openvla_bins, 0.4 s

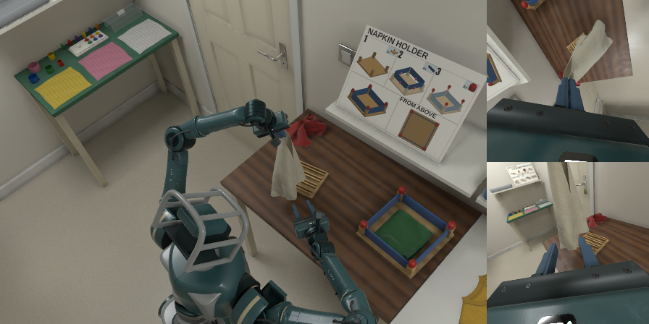R 205 156 1565, -22 -60 77, 96 -29 5, 41. L 131 -95 1520, 45 26 85, -88 29 38, 2. Base. Camera 2369, -14 -61 -78

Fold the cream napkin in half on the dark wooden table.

126 125 127 132 136 140 94 132 127 126 122 125 116 0 128 128 128
